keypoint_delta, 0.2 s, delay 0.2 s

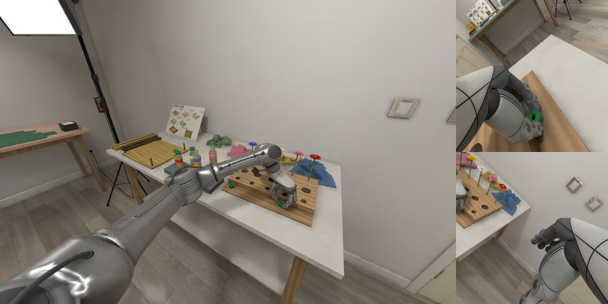R 483 151 107, 0 100 0, 36 0 93, 104, tips 9 -10 133, 25 112 135, 7 113 135, -11 113 131. L 230 494 488, 0 100 0, -81 0 59, 18, tips 16 -32 134, 26 -64 135, 7 -69 135, -11 -46 60. Base. Head 21 27. Camera 522, 0 45 89, 100 0 0

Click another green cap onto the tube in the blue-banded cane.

R500500500500500499500499499 L472435515511500490490500513t501475491i498511496m500514494r500500500 B500500500
